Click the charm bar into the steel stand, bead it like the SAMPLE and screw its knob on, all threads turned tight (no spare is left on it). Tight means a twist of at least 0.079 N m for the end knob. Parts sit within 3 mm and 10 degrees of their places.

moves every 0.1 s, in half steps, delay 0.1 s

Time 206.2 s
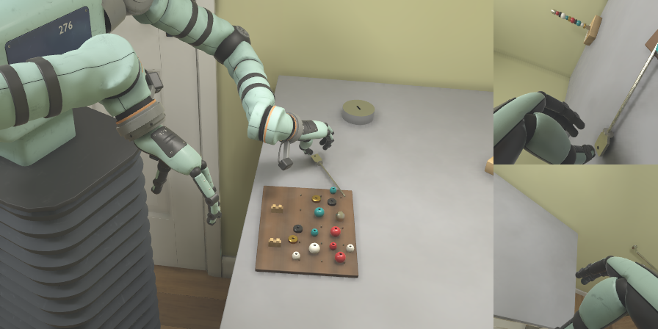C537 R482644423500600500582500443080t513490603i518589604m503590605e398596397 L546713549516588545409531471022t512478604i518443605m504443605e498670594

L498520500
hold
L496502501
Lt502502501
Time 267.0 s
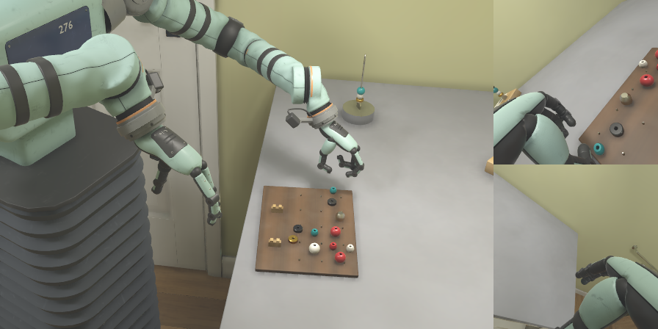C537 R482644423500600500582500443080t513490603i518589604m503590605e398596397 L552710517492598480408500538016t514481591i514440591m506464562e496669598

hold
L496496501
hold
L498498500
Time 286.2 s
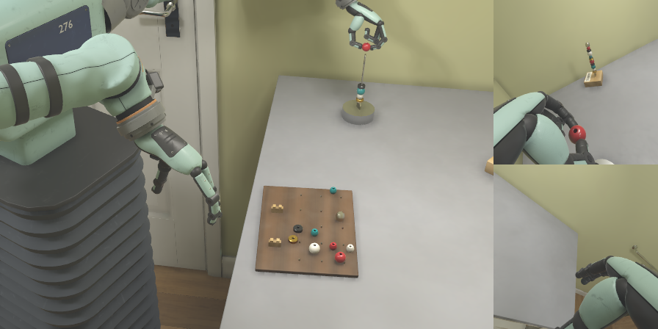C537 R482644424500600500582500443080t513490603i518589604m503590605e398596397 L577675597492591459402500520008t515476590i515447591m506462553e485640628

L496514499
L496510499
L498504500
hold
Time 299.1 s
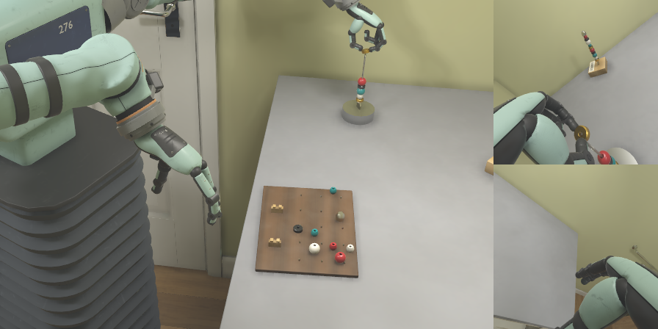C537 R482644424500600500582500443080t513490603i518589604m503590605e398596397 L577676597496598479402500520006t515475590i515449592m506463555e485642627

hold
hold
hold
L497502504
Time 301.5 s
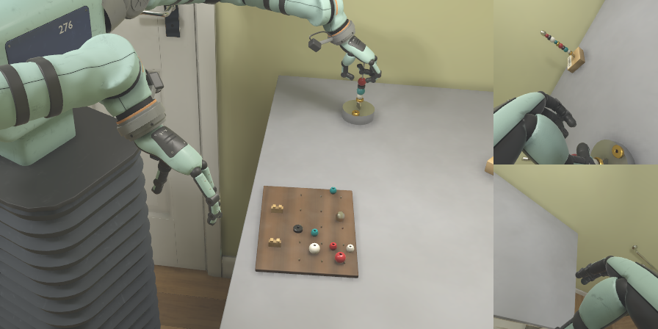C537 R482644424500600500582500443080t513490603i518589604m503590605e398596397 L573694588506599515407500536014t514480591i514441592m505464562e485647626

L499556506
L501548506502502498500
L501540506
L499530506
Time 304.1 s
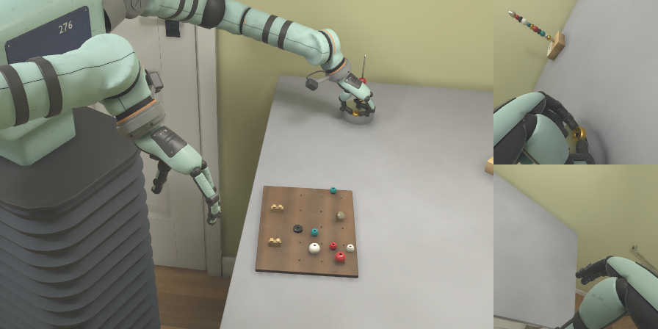C537 R482644424500600500582500443080t513490603i518589604m503590605e398596397 L574715590508598518408500538008t514476590i515447591m505464562e484658621

L498498502m500500497
Lm500500497
Lt500496499i500504499
Lm500500497
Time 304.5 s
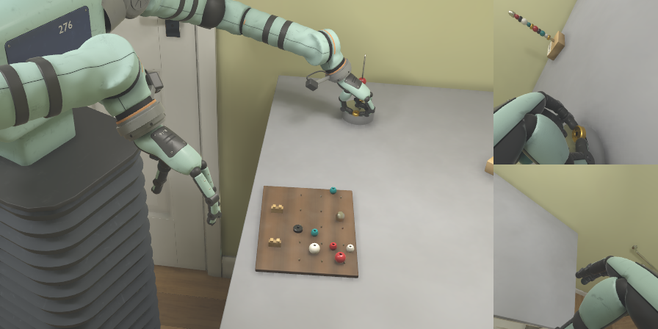C537 R482644423500600500582500443080t513490603i518589604m503590605e398596397 L574715590508598518408500538006t515475590i515448591m505464557e484658621

L498500500
hold
Lm500499498
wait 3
L498494502
L496486501
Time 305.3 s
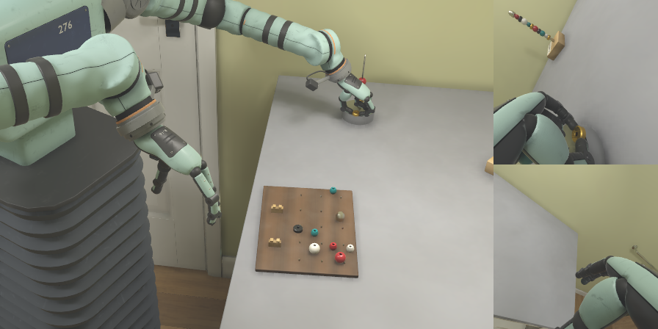C537 R482644423500600500582500443080t513490603i518589604m503590605e398596397 L574715590507598518408500538007t515475590i515448591m505463553e484658621

L496472497
L497458495500498500500m500499499
L497440495t500498499i500502499m500500501
L495426495500498500500m500500502
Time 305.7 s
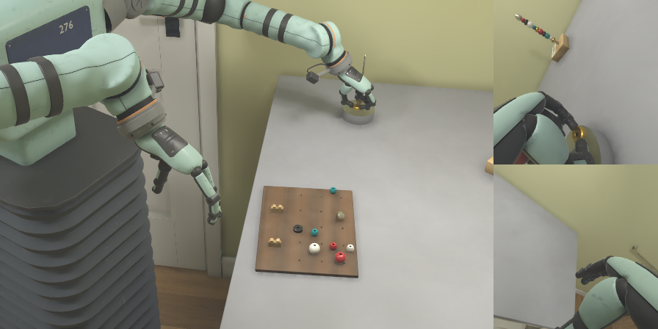C537 R482644424500600500582500443080t513490603i518589604m503590605e398596397 L574708590507598518407500537007t515475590i515448591m505462553e484655622

L496414497500494500500m500501503
L498406500500488500500
L498402500500486502500
L497404504500488502500t501497499i501503499
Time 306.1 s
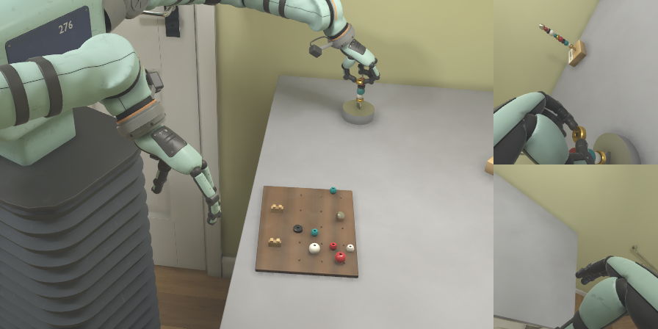C537 R482644424500600500582500443080t513490603i518589604m503590605e398596397 L574687589506598518405500530007t515475590i515448591m505463556e486642627

L503424517500486500500t501496499m500500499
L509448532500486500500i501504499m500499498
L512474538500490500500t500498499i500503499
L511492534500492500500i500502499m500500501
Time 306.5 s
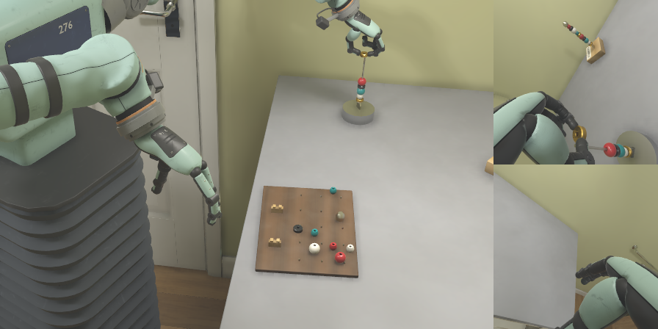C537 R482644423500600500582500443080t513490603i518589604m503590605e398596397 L576675594504598518402500522007t515475590i515448591m505463555e487635628

L503498519
hold
Lm500500501
hold
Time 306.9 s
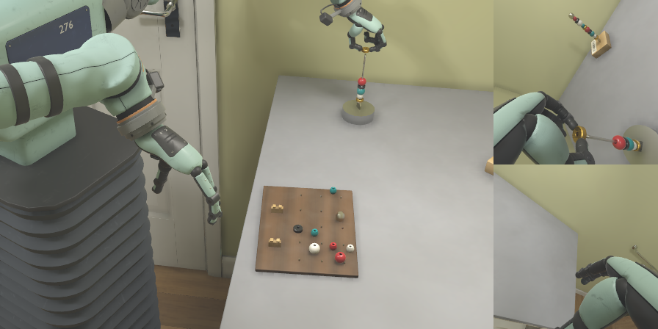C537 R482644424500600500582500443080t513490603i518589604m503590605e398596397 L577676598503598518402500519007t515475590i515448591m505463556e487634628

Lm500500501
L498504500
L498510502
L496510501
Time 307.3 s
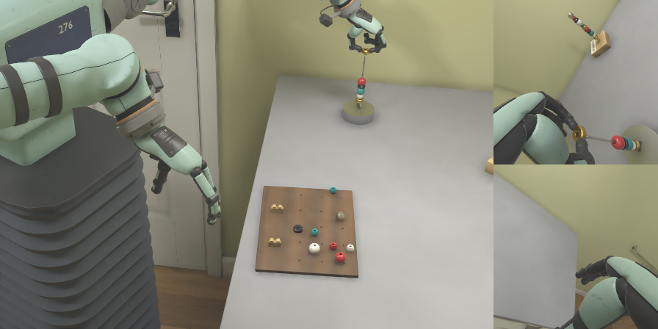C537 R482644424500600500582500443080t513490603i518589604m503590605e398596397 L577677598503598519402500519007t515475590i515447591m505463557e487635628

L496510499
hold
hold
hold
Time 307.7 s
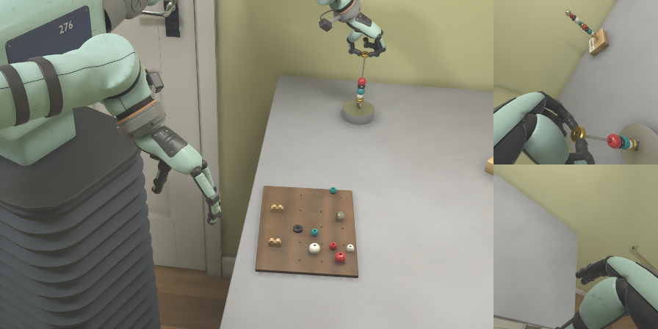C537 R482644424500600500582500443080t513490603i518589604m503590605e398596397 L577679598503598519402500519007t515475590i515447591m505463557e487636628

L496500499494500499500
L496504499488500500500
L498506502479500505500
L498508502469500505500
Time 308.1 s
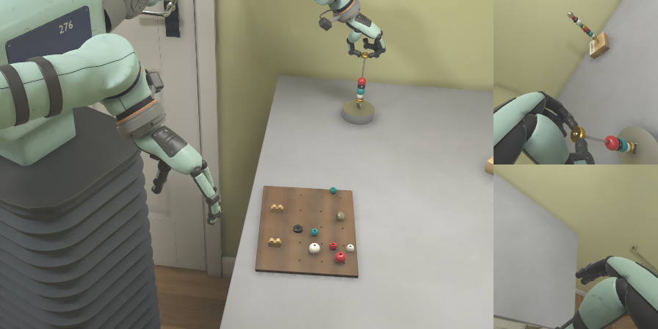C537 R482644424500600500582500443080t513490603i518589604m503590605e398596397 L577680598502600509402500519007t515475590i515447591m505463557e486638628

L498508502465500506500
L496510501465500506500
L496514499466500507500
L498520500469500505500
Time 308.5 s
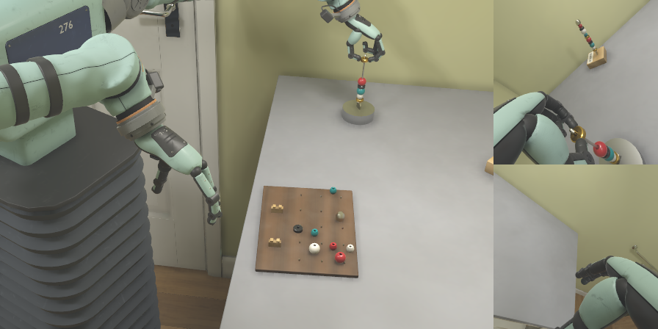C537 R482644424500600500582500443080t513490603i518589604m503590605e398596397 L577684597497598482402500519007t515475590i515447591m505463557e484645627

L498526500473500504500
L496530501479500505500
L496526499483500503500
L496520499490500500500
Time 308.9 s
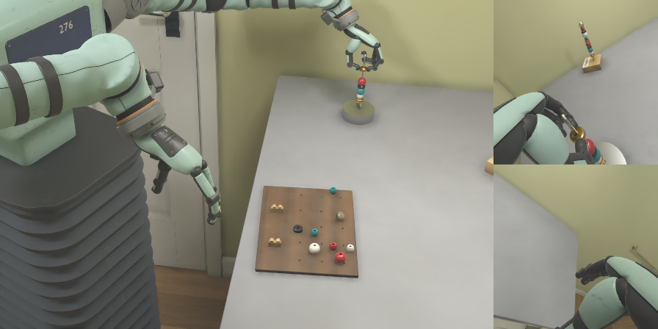C537 R482644424500600500582500443080t513490603i518589604m503590605e398596397 L577690597493593465402500520007t515475590i515447591m505463557e484652624

L496516499496498501500
L496512499
L498504500
L498498500
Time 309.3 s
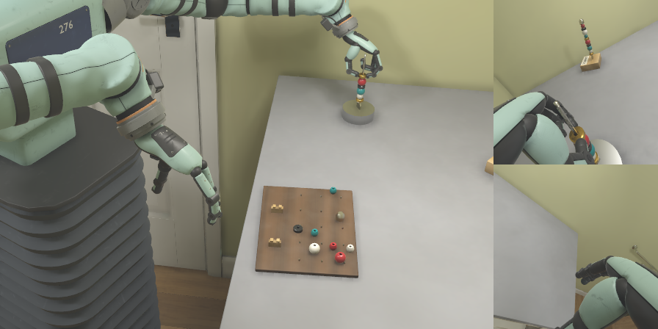C537 R482644424500600500582500443080t513490603i518589604m503590605e398596397 L577694597493593463402500519007t515475590i515447591m505463557e485654623

hold
hold
Lt500499500i500501500
L496494499t500501500i500501500
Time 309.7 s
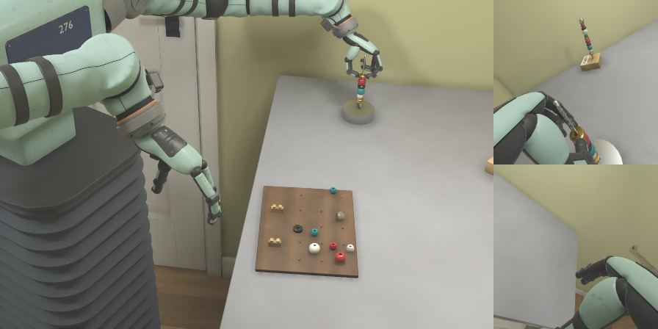C537 R482644424500600500582500443080t513490603i518589604m503590605e398596397 L577694597493593463402500519007t515475590i515447591m505463557e484654623

L496492499i500499500
L498488500t500502500i500498500
L497474504t500502500i500497500
L497456508t500503500i500496500
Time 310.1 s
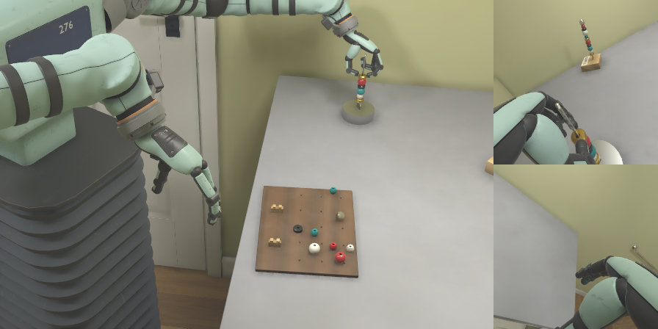C537 R482644424500600500582500443080t513490603i518589604m503590605e398596397 L577691597493593463402500519010t515477590i515445592m505463557e485652624

L498432512m500500503
L498412510i499498500m500500504
L491414482m500500504
L482430450e500470510
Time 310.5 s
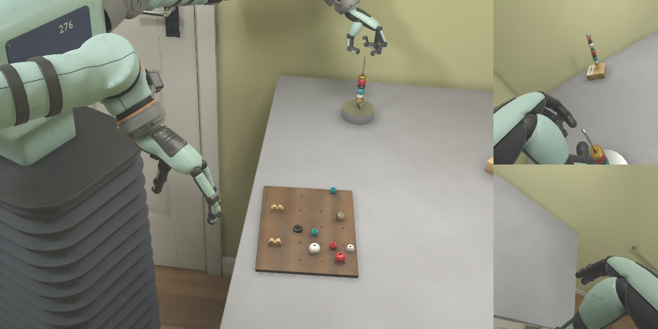C537 R482644424500600500582500443080t513490603i518589604m503590605e398596397 L577677599493593463402500519014t514479590i514442592m505463560e485646626

L476460425500502500500m500500502
L472488410498504500500
L470518410498508500500
L469540414498510500500
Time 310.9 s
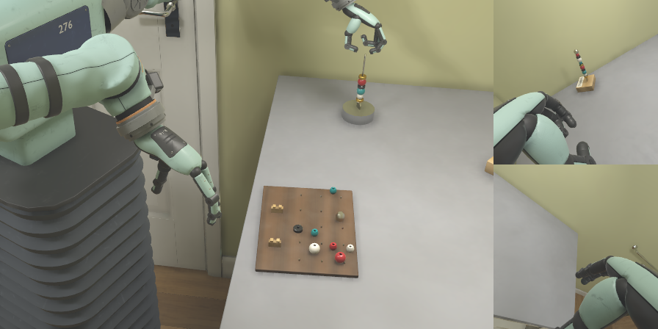C537 R482644423500600500582500443080t513490603i518589604m503590605e398596397 L571672579492593464402500522014t515479590i514442592m505463562e484642628

L471550416496510501500
L473552419496510501500
L473554419496512499500
L471554418496512499500
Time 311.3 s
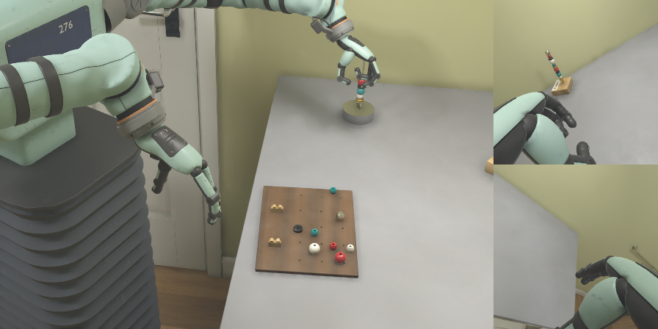C537 R482644424500600500582500443080t513490603i518589604m503590605e398596397 L565685561489592463404500529014t515479590i514442592m505463562e486650624

L471552418498510500500e510552465
L471552418498510500500
L473552419498510502500
L472552421498510502500
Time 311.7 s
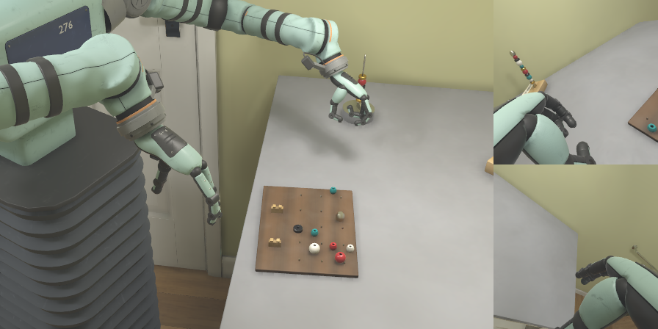C537 R482644424500600500582500443080t513490603i518589604m503590605e398596397 L560696545486592463407500536014t515479590i514442592m505463562e488658618

L472552421496510499500
L474550423496510499500
L478540438498508500500
L483526455500506500500
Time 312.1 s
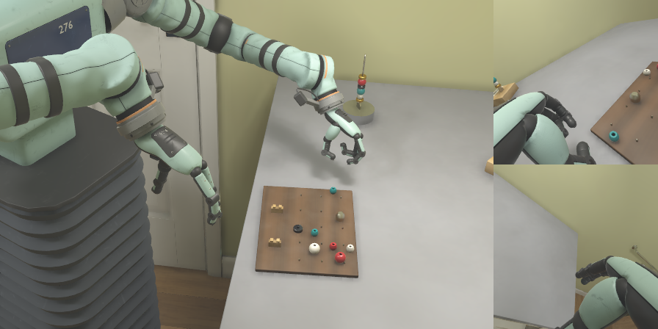C537 R482644423500600500582500443080t513490603i518589604m503590605e398596397 L554709526482591462410500543014t515479590i514442592m505463562e489670606

L490512476
L495502495
hold
hold
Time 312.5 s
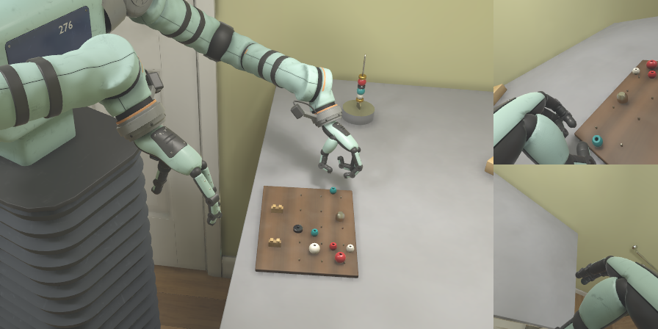C537 R482644423500600500582500443080t513490603i518589604m503590605e398596397 L553711523481591463411500545014t515479590i514442592m505463562e490671604

hold
L498496500
L497502495
L492512487
L489520482498500500500
